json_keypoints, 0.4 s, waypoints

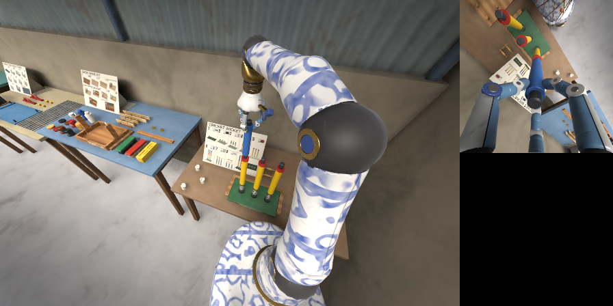R 491 92 541, 2 -1 -100, -5 100 -1, 25, tips 0 -21 145, 16 9 146, -19 11 146. Base. Camera 19 153 918, 66 2 -75, 2 -100 0
{"arm": {"points": [489.0, 93.2, 661.4, 491.8, 69.5, 541.7, 489.8, 114.4, 541.2], "thumb": [0.0, -21.4, 145.5], "index": [16.0, 9.3, 145.7], "middle": [-18.6, 10.7, 145.7]}, "base": [0.0, 0.0, 0.000]}

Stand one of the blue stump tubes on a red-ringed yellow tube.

{"arm": {"points": [489.2, 92.4, 632.9, 491.7, 76.0, 513.1, 490.3, 106.3, 512.7], "thumb": [0.0, -4.5, 138.5], "index": [-3.9, -1.6, 134.7], "middle": [1.3, -2.3, 133.8]}, "base": [0.0, 0.1, 0.000]}
